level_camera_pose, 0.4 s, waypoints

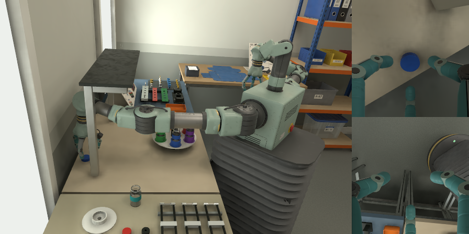R 515 532 1542, 0 100 0, -29 0 -96, 73, tips 0 -44 146, 39 22 146, -38 22 146. L -349 672 965, -5 100 0, -4 0 -100, 64, tips 0 40 146, 34 -20 147, -35 -20 146. Base. Camera 1539, 3 44 90, 100 -7 0
R629633635500600500471500404073t500500500i500500500m500500500 L413668491495600500496500400064t500500500i500500500m500500500 B500500500

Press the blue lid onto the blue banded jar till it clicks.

Rt500499500i501501500 L412668491494600499496499400064t500499500i499500500 B499500500
